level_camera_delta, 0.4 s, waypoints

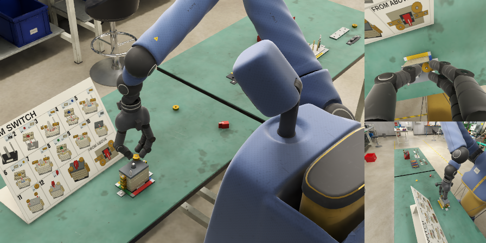R -155 1122 1274, 0 100 -1, 86 0 51, 14, tips 0 -19 176, 15 17 178, -15 17 178. Base. Camera 1236, 0 62 79, 100 0 0

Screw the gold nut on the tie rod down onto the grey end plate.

R502501499500408500499t500500499i500499500m500500500 B500500500
